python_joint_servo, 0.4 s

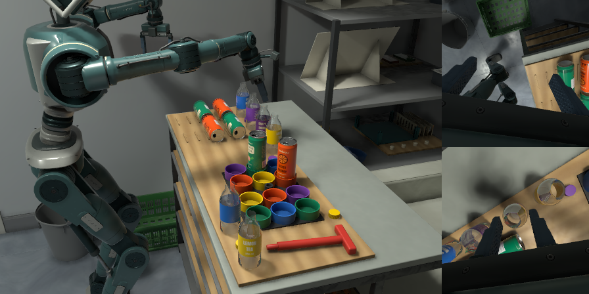R joints 95 0 -102 41 -95 76 -119, 670 -54 198, 33 -11 -94, -32 -95 0, 42. L joints 102 86 -87 111 -84 104 -94, 359 429 259, -1 0 -100, 87 -50 0, 110. Torso joints 392. Base. Camera 130 -1436 763, 23 86 -46, 96 -27 -2
right.servo_j([1.660, -0.002, -1.789, 0.713, -1.658, 1.319, -2.070])
right.gripper.move(0.042)
left.servo_j([1.775, 1.506, -1.520, 1.940, -1.462, 1.808, -1.647])
left.gripper.move(0.110)
torso.move(0.392)
base.move(0.000, 0.000, 0.000)

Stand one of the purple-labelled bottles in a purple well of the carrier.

right.servo_j([1.655, -0.030, -1.781, 0.677, -1.649, 1.321, -2.097])
left.servo_j([1.774, 1.506, -1.520, 1.939, -1.462, 1.807, -1.649])
